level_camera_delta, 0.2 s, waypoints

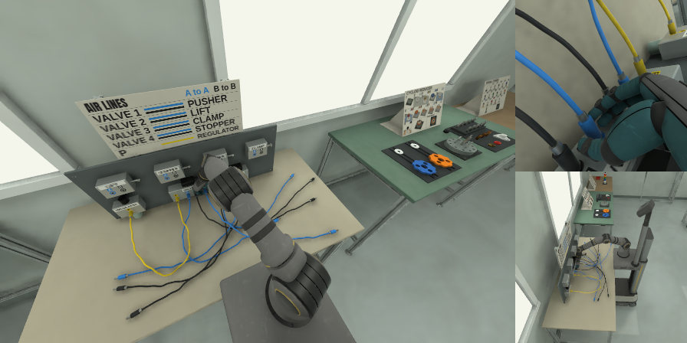R -259 676 520, 8 92 37, -88 24 -40, 23, tips 13 22 104, 20 56 106, 6 58 105. Base. Camera 758, 0 72 69, 100 0 0

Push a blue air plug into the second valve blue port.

R501501495503504501501t500499500i500500500m503503501 B500500500
